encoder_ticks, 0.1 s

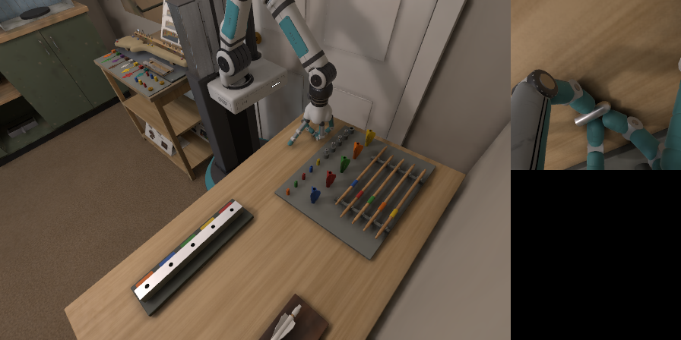R joints -8 15 123 -3 42 4, 488 48 0, 0 -4 -100, 99 11 0, 15, tips 0 -16 132, 113 -37 129, 9 12 133, -10 13 133, -113 -37 129. Torso joints 530. Base. Camera 977 -563 718, -55 34 -76, 63 76 -11
1962,2224,3445,2012,2524,2090,15,0,-16,132,113,-37,129,9,12,133,-10,13,133,-113,-37,129,530,0,0,2048

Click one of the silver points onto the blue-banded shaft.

1963,2224,3446,2012,2523,2090,7,0,-12,132,113,-36,129,6,8,133,-7,9,133,-113,-37,129,530,0,0,2048
